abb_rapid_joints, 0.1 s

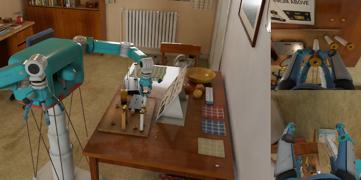R joints 87 101 -59 99 112 -111 -115, 360 -483 1209, -1 0 -100, -76 65 1, 126, tips 0 -73 123, 72 0 123, 0 72 123, -72 0 123. L joints 71 47 -61 82 -98 93 14, 532 242 962, -1 0 -100, 84 -54 -1, 15, tips 0 14 123, 14 0 123, 0 -15 122, -14 0 122. Torso joints 477. Base. Camera 1064 -1227 1847, -33 81 -48, 92 39 2
T_ROB_R: MoveAbsJ [86.7,100.7,-59.2,99.5,112.0,-110.6,-115.5], vmax, fine, tool0;
T_ROB_R: g_MoveTo 126.1;
T_ROB_R: Set_thumb [0.0,-72.6,123.2];
T_ROB_R: Set_index [72.4,0.0,123.3];
T_ROB_R: Set_middle [0.0,72.4,123.3];
T_ROB_R: Set_ring [-72.4,0.0,123.3];
T_ROB_L: MoveAbsJ [70.7,47.2,-60.8,81.7,-98.3,93.2,13.8], vmax, fine, tool0;
T_ROB_L: g_MoveTo 15.0;
T_ROB_L: Set_thumb [0.0,13.6,122.5];
T_ROB_L: Set_index [14.1,0.0,122.9];
T_ROB_L: Set_middle [0.0,-14.7,122.2];
T_ROB_L: Set_ring [-14.1,0.0,122.4];
Set_torso [476.7];
Set_base [0.0,0.0,0.0];

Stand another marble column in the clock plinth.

T_ROB_R: MoveAbsJ [86.7,100.8,-59.2,99.6,112.1,-110.5,-115.4], vmax, fine, tool0;
T_ROB_L: MoveAbsJ [70.3,55.3,-58.0,89.2,-94.6,96.2,15.6], vmax, fine, tool0;
T_ROB_L: g_MoveTo 0.1;
T_ROB_L: Set_thumb [0.0,1.8,116.5];
T_ROB_L: Set_index [-4.2,0.0,112.5];
T_ROB_L: Set_middle [0.0,1.5,113.3];
T_ROB_L: Set_ring [3.2,0.0,112.7];
